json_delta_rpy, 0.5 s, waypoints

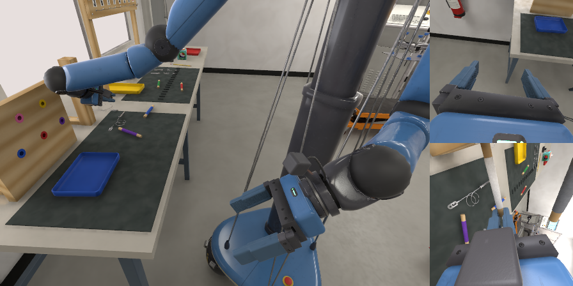R 344 -655 132, -72 -39 -57, -44 -37 82, 11. L 460 67 158, 59 -57 -57, -75 -66 -11, 94. Base. Camera 663 177 489, -61 -54 -57, -68 73 4

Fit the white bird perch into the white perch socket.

{"right": {"position": {"x": -11.4, "y": -11.7, "z": -11.3}, "rotation": {"roll": -4.6, "pitch": -3.1, "yaw": 8.3}, "grip": 0.00}, "left": {"position": {"x": -0.2, "y": -0.3, "z": 0.4}, "rotation": {"roll": -0.1, "pitch": -0.1, "yaw": 0.0}}, "base": {"forward": -0.1, "left": 0.0, "turn_left": 0.0}}
